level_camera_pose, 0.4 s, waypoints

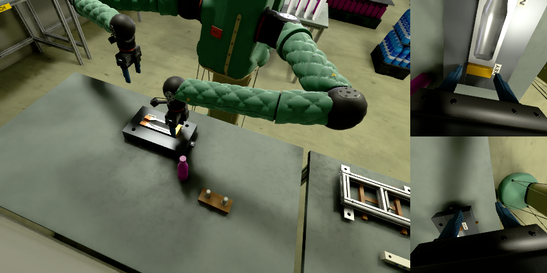R -267 594 782, 0 100 -1, 35 0 94, 71. L -54 680 560, 2 100 -1, 35 0 94, 69. Base. Camera 763, 7 79 61, 100 -9 0
R433648445500600499535500594071 L487670390502600499535500594069 B500500500

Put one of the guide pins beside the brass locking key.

R433648446 L500659380501600499528500596054
